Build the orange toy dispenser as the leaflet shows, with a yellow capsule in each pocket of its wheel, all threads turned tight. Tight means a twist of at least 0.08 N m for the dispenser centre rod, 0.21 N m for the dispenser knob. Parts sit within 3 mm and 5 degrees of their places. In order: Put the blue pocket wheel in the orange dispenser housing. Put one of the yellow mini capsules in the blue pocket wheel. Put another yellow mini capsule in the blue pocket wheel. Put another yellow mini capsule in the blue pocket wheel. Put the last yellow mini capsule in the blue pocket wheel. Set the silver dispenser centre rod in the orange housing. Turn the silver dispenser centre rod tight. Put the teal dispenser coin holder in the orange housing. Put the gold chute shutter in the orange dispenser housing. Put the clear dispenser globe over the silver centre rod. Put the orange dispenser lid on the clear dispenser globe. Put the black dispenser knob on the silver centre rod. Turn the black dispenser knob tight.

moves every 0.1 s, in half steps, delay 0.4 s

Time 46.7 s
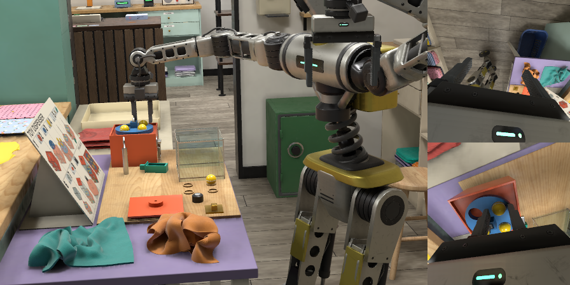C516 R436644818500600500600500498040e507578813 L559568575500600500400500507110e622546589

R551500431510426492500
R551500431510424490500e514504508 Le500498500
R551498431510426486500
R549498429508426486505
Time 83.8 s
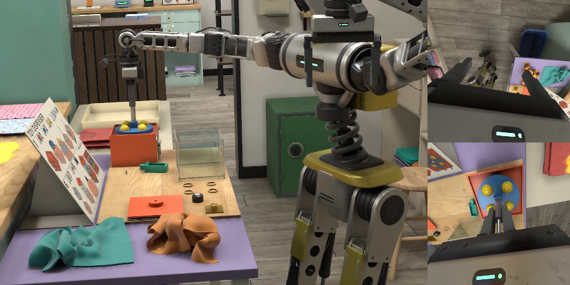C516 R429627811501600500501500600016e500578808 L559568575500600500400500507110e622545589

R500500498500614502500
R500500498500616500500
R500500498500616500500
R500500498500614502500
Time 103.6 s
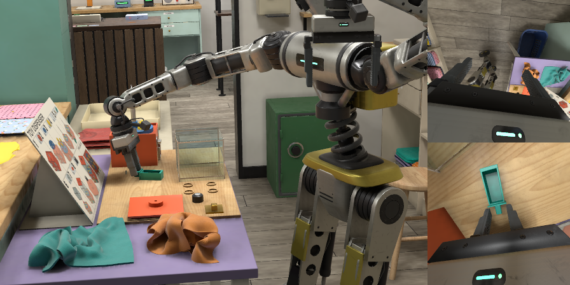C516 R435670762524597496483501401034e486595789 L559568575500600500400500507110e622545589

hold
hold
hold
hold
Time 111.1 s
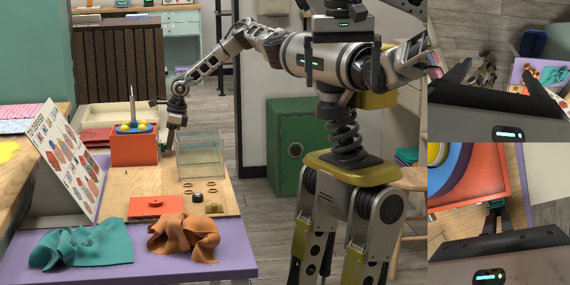C516 R455669825476597499496500600011e526572822 L559568575500600500400500507110e622545589

R490500498
R490500498
R490500500
R492500500
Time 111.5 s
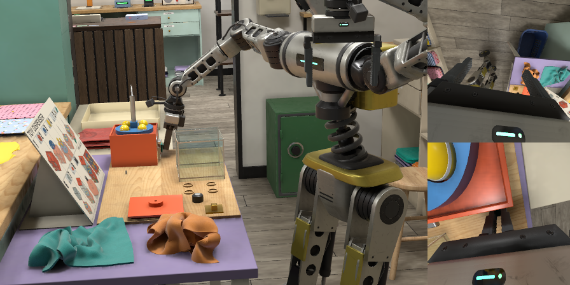C516 R453669825477597499496500600011e524573821 L559568575500600500400500507110e622545589

hold
hold
R498500498500500500513
hold
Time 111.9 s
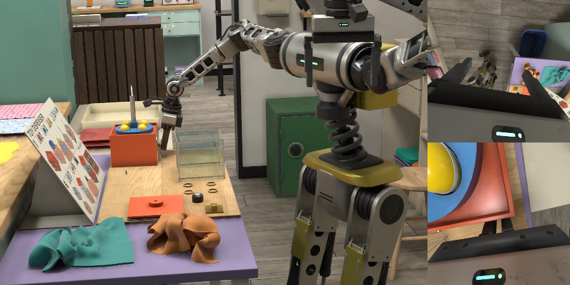C516 R451669825477597499496500600011e522574821 L559568575500600500400500507110e622545589

hold
R500500500
R504492500
R512474500
R516448500e542488512
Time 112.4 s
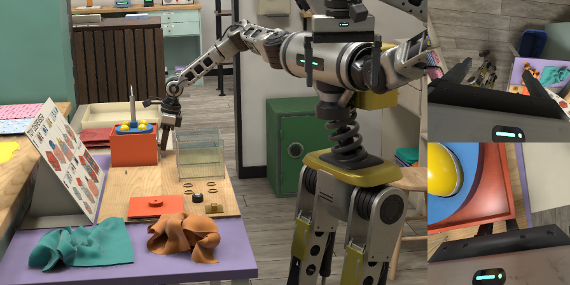C516 R450669824477597499496500600024e522574821 L559568575500600500400500507110e622545589

R512418500e548486513
R506404498e548486511
R506406492502498500500e538482506
R508420474506492498500e528480502
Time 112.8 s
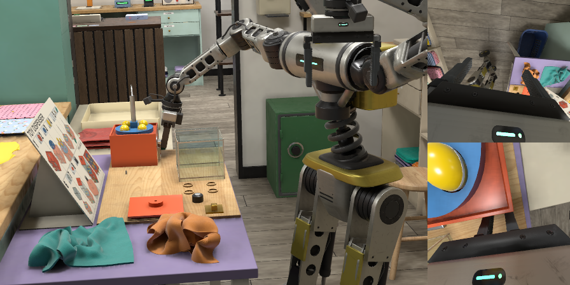C516 R452665824477597499496500600024e524573821 L559568575500600500400500507110e622545589

R519444442514482496500e518482500
R525464418520476496500e512486500
R527472408522472496500
R527476404522470494500
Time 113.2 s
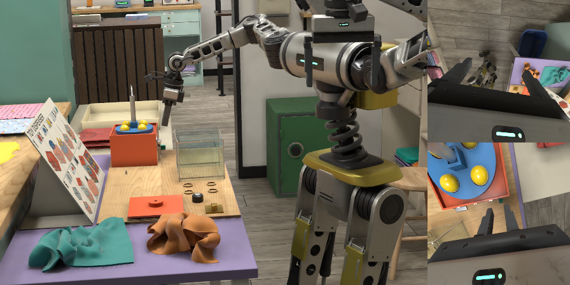C516 R454645823476597500495499600024e534569823 L559568575500600500400500507110e622545589

R529480402522470492500
R529484402522472492500
R529490402522472490500
R529496400520472488512
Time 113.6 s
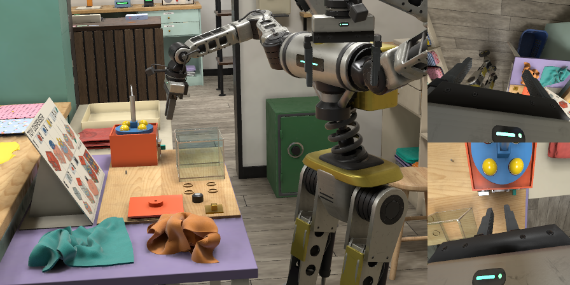C516 R458637808478597509479487597024e537566823 L559568575500600500400500507110e622545589

R529498400520472488500
R529500400522470488500
R529498400522470486500
R529500400520472486500e391562427
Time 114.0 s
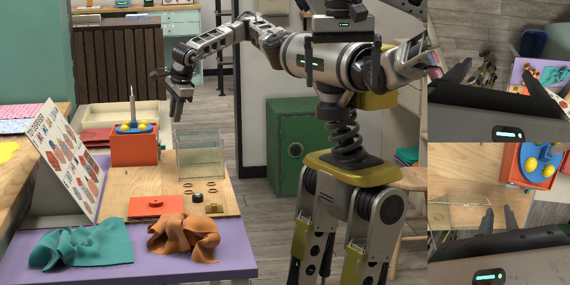C516 R465633784481596522455471584024e528567822 L559568575500600500400500507110e622545589

R529504402520474484500e395556411
R529512402520474484500e399534393
R529524402520474482500e409512387
R529532406520474484500e421498377
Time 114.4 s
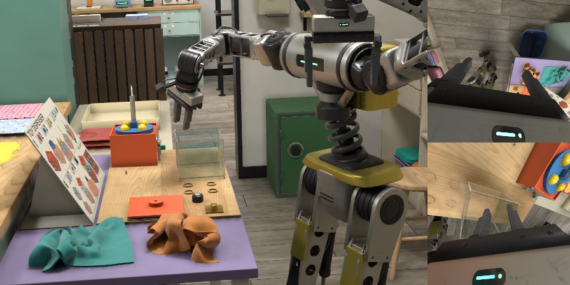C516 R471633764483593532437465569036e507577813 L559568575500600500400500507110e622545589

R529536406518474482500e435494371
R529536406518476480500e449490367
R529536406518476480500e464482362
R529538406516476480500e480478358
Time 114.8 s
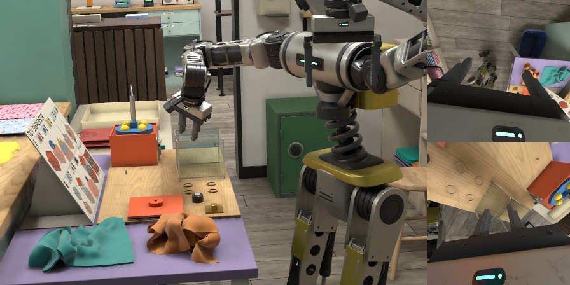C516 R478637740487588545419464546036e485585791 L559568575500600500400500507110e622545589

R529536406516478480500e496482358
R529536406516478478500e510480360
R529536406514478478500e526486360
R529534406514478478500e537502372
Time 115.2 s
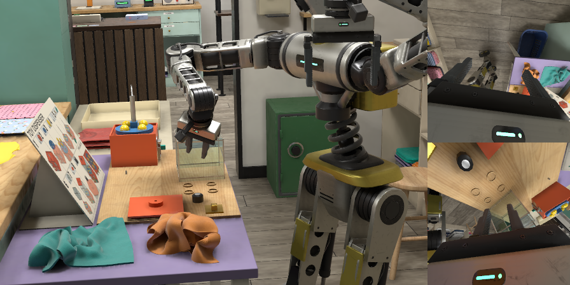C516 R484645720489583555408471525036e473583761 L559568575500600500400500507110e622545589

R529534406514478476500e549526381
R527534418514482478500e555528397
R519524438510486484500e549520423
R510516460504492490500e533516454
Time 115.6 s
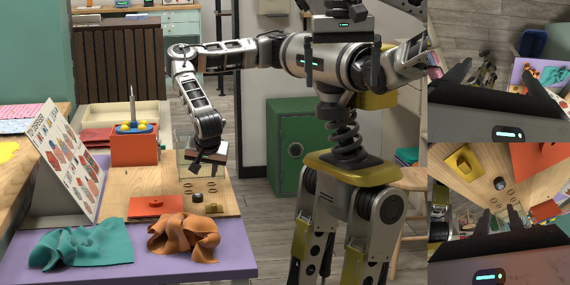C516 R490652699492576564401485506036e475579730 L559568574500600500400500507110e622545589

R504506484e512510482
hold
R500500500
hold
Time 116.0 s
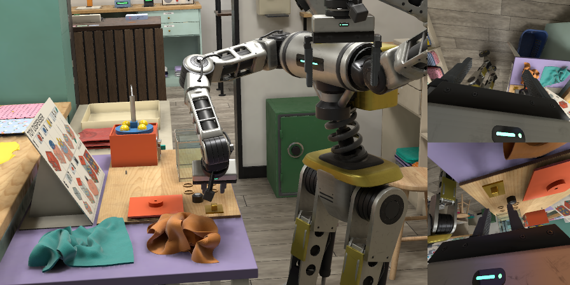C516 R495658684494571570400498494036e486584708 L559568574500600500400500507110e622545589

R500506502
R498518508
R498530514
R498540516
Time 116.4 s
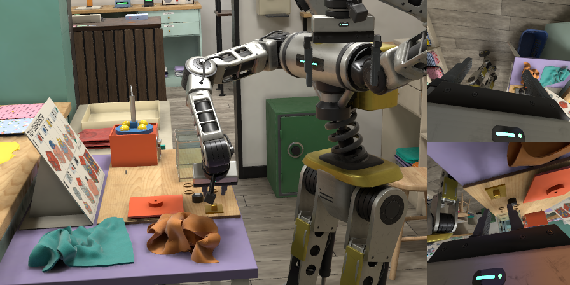C516 R495659682495571571400500493036e488585706 L559568575500600500400500507110e622545589

R498542516
R498536516
R500524510
R500512504
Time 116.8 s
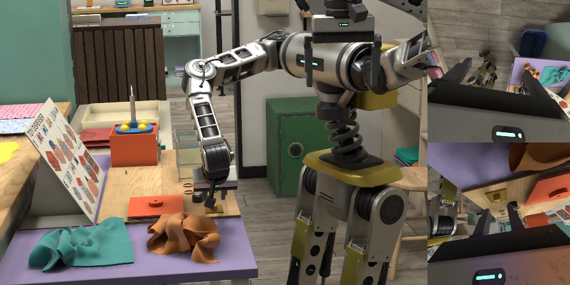C516 R495664684495571570400500493036e488587706 L559568575500600500400500507110e622545589

hold
hold
R500498500500500500464
hold
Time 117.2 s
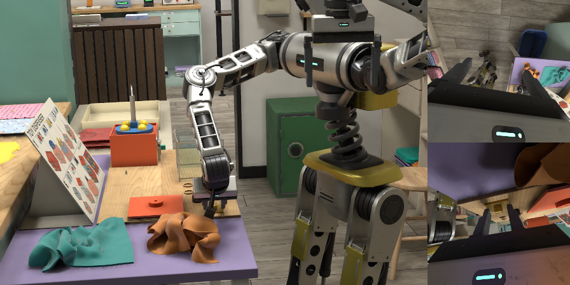C516 R495671687495571570400500493036e488591707 L559568575500600500400500507110e622545589

R500500500
hold
hold
hold
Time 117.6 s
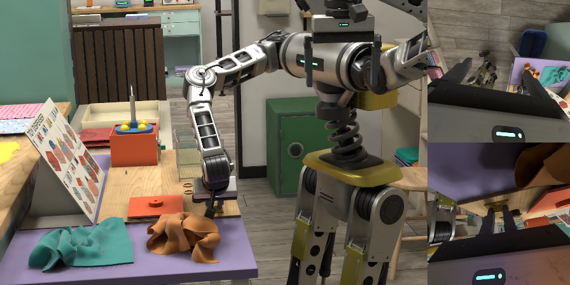C516 R495671687495571570400500493015e488592707 L559568575500600500400500507110e622545589

R500480500
R498456504500500502500
R490438516498502508500
R484430532494506516500
R471434554490512524500
R461444574486516532500
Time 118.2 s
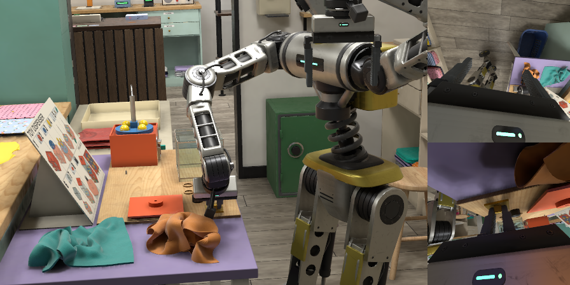C516 R495669687495571570400500493015e487591708 L559568575500600500400500507110e622545589

R457450582484518536500
R457450582482518536500
R455448582482518536500
R455448580480520534500
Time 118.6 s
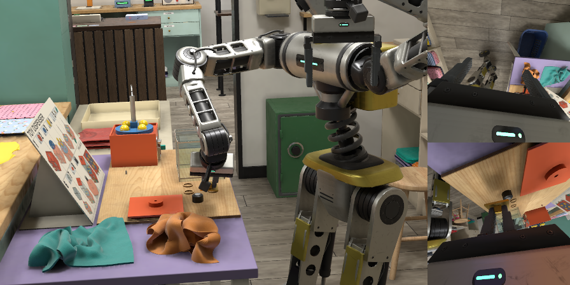C516 R491655694489574567401488498015e480578717 L559568574500600500400500507110e622545589

R455448580478520534500e505444610
R457450582478520532500
R457448580476520530500
R455450582476520530500
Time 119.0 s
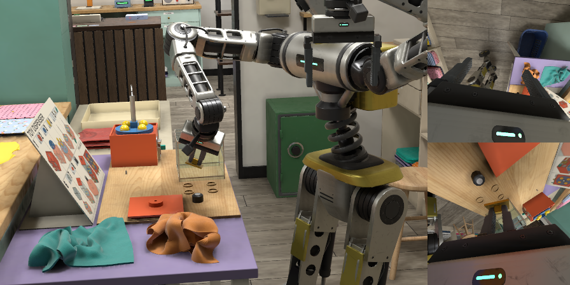C516 R481644712477578558408462514015e474564738 L559568575500600500400500507110e622545589

R455456582474520530500e548512645
R455466584472520530500e562544653
R453484589470522530500
R453504591466524530500
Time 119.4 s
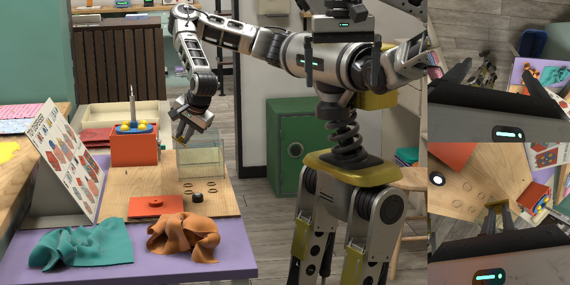C516 R472633729466581548424447536015e478554765 L559568574500600500400500507110e622545589

R459518590466522528500
R467522588466520526500e629612593
R479524594466520522500e647598572
R493522602466520520500e661576552
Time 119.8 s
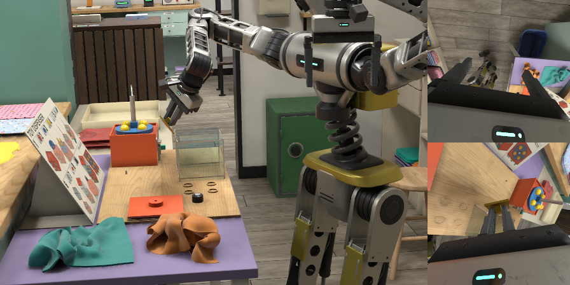C516 R462626748454581536444442559015e492562798 L559568575500600500400500507110e622545589

R503520604466520520500e664560530
R507518602466518518500e654552508
R509520600466518516500e638544492
R511522600466518514500
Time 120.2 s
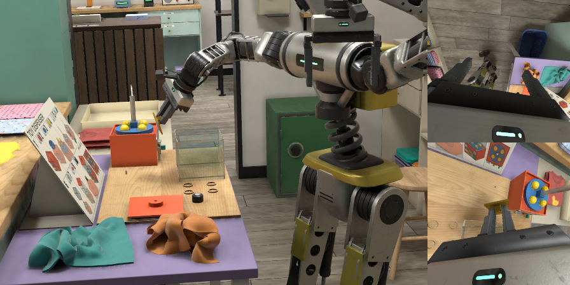C516 R455630767444580522465453581015e520585819 L559568575500600500400500507110e622545589

R511524598464516514500e588496485
R509528592466514512500e564460497
R501544570474512510500e528450506
R492562544484508506500e494466510
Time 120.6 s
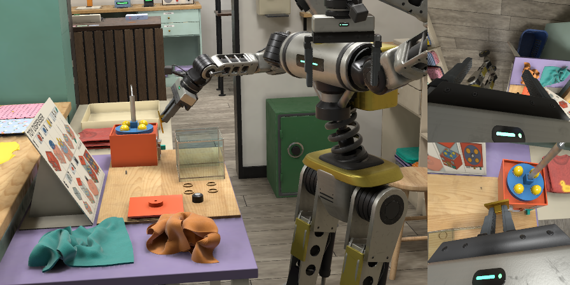C516 R456634790436576510483473595015e553597822 L559568575500600500400500507110e622545589

R480558520492504502500e466480512
R472538506e460494510
R478518500
hold
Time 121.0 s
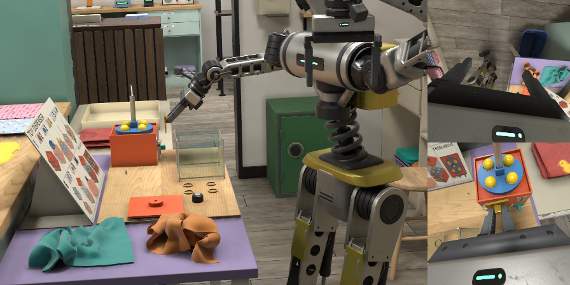C516 R458642809430571499494496600015e567591821 L559568575500600500400500507110e622545589

R500500500
hold
hold
R496500500496500500500
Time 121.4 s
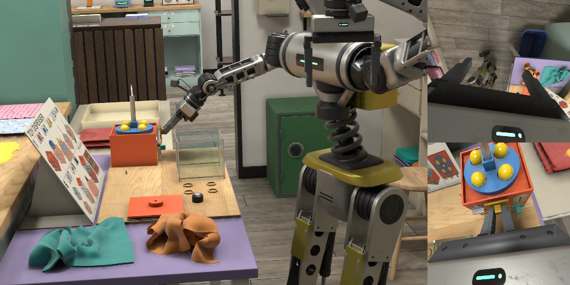C516 R453651812429571498496500600015e560590823 L559568575500600500400500507110e622545589

R492500500490500500500
R490502502488500500500
R490502502490500500500
R492504500492500500500
R498508500
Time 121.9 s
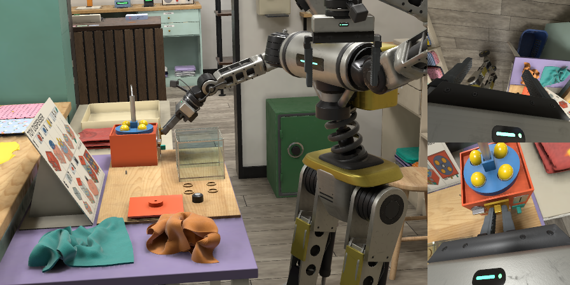C516 R453651812429571497496500600015e559589823 L559568575500600500400500507110e622545589

R500508502
R498504504
R500504504502500500500
R500506500504500500500
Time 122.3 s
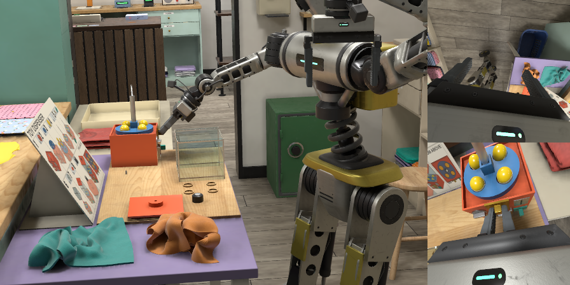C516 R451651812429570491496509600015e557587823 L559568575500600500400500507110e622545589

R500510498506500500500
R500510498508500500500
R500510498508500500500
R500512498508500500500
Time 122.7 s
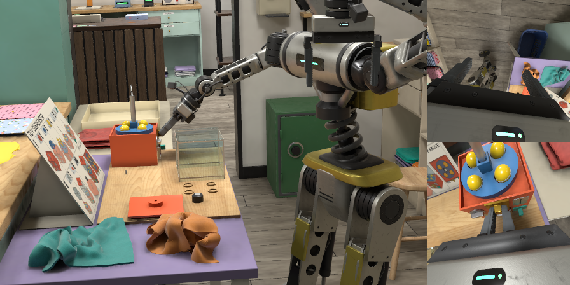C516 R451653812429570491496509600015e556587824 L559568575500600500400500507110e622545589

R500512498506500500500
R500510498
R502512498
R500510500
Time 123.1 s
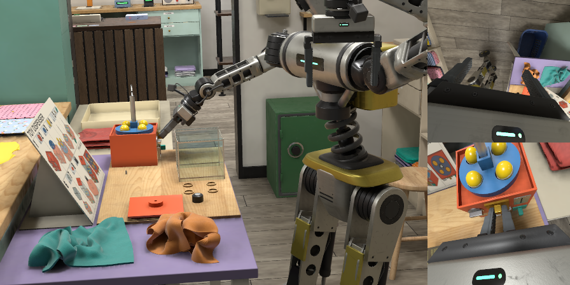C516 R451655812429571495496503600015e556590823 L559568575500600500400500507110e622545589

R500510500
R500512500
R500512500
R500510500
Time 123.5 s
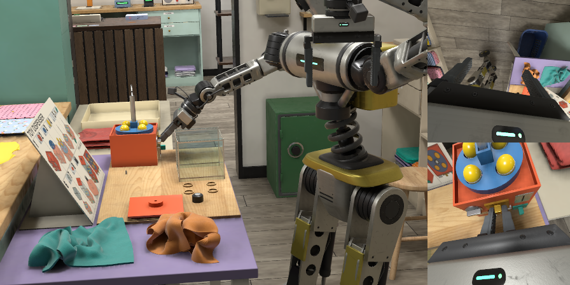C516 R451657811429571497496500600015e556592823 L559568575500600500400500507110e622545589

R500512500
R500512500
R500510500
hold
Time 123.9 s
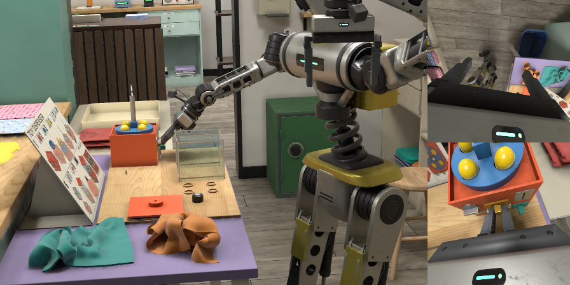C516 R451660812429571497496501600015e556593822 L559568575500600500400500507110e622545589

hold
hold
R500502500500500500510
R500502500500500500507
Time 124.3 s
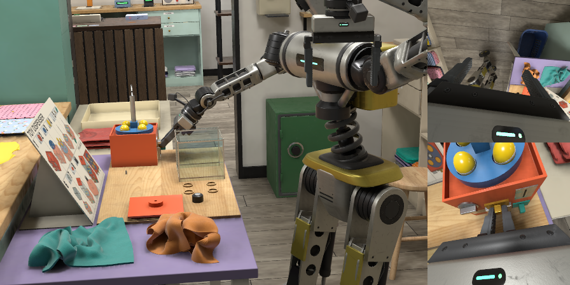C516 R451662812429571497496501600015e555595822 L559568575500600500400500507110e622545589

R500500500
hold
R506490500
R516476500
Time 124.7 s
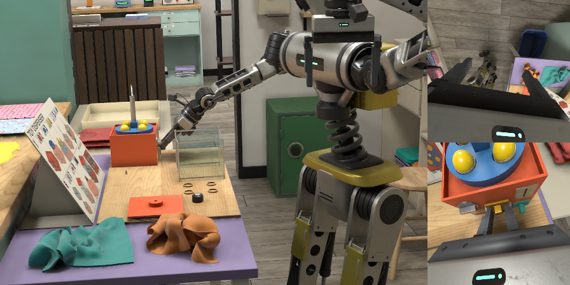C516 R451663812429571497496500600025e555595822 L559568575500600500400500507110e622545589

R522454498502500498500
R520432494502500494500
R526424480502500484500
R542434460502498466500
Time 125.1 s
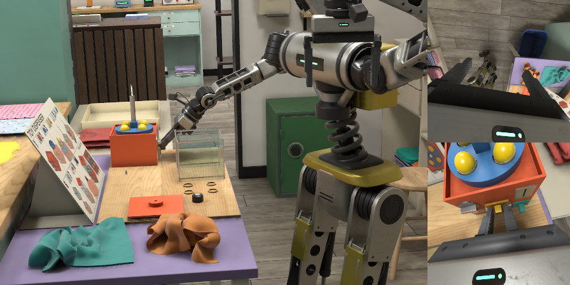C516 R452661812429571497496501600022e556594822 L559568575500600500400500507110e622545589

R557444445505496452500
R563450435505494446500e464456508
R569460431505494442508e450468505 Le502498502
R575476429505494438500e432474505 Le498498502
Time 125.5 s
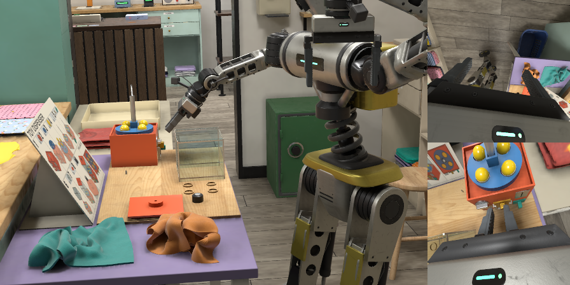C516 R458647809436577498496499600022e561586823 L559568575500600500400500507110e622545589

R569492435503496442500e430484503
R553502451502496456500e440490499
R532506470500498472500e458500498
R514504486e480502498
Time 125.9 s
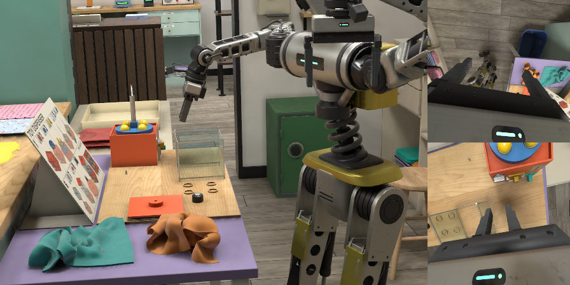C516 R472637795472596499492498600030e554575825 L559568575500600500400500507110e623545589

hold
R500500500
hold
R500510500e502516500
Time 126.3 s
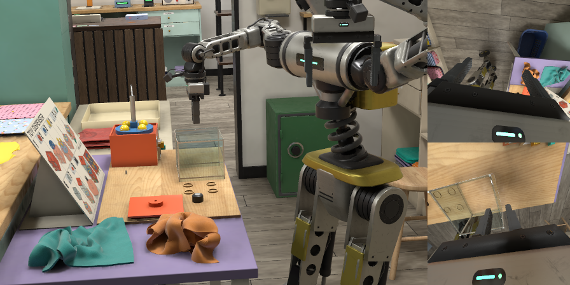C516 R482637785499600500489500599030e542573825 L559568575500600500400500507110e623545589

R500530500e498512500
R500552500e492504500
R500572500
R500572500
R500556500
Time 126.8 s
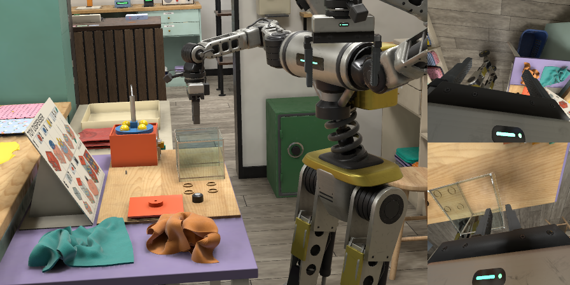C516 R482637785500600500489500599030e542574825 L559568575500600500400500507110e622545589

R500534500500500500500
hold
R500502500
R500500500500500500470
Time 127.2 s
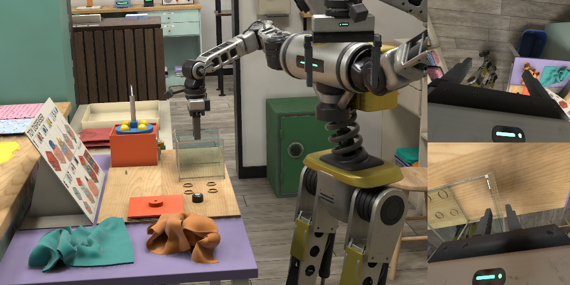C516 R482649785500600500489500599030e538574824 L559568575500600500400500507110e622545589

hold
hold
hold
hold
